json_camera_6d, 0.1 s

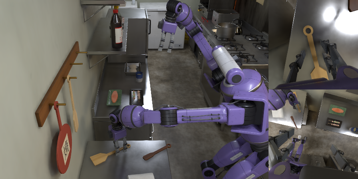R 175 -256 1500, -19 85 50, -1 -51 86, 128. L -100 364 1545, 1 86 52, 52 44 -73, 59. Camera 1132, -1 -86 -51
{"right": {"position": [0.175, -0.256, 1.500], "rotation": [-0.981, -0.164, -0.103, -0.005, -0.508, 0.861], "gripper": 0.128}, "left": {"position": [-0.100, 0.364, 1.545], "rotation": [0.853, -0.275, 0.443, 0.522, 0.436, -0.733], "gripper": 0.059}}

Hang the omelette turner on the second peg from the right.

{"right": {"position": [0.175, -0.256, 1.500], "rotation": [-0.981, -0.164, -0.103, -0.005, -0.508, 0.861], "gripper": 0.128}, "left": {"position": [-0.099, 0.371, 1.549], "rotation": [0.853, -0.274, 0.444, 0.522, 0.436, -0.733], "gripper": 0.059}}
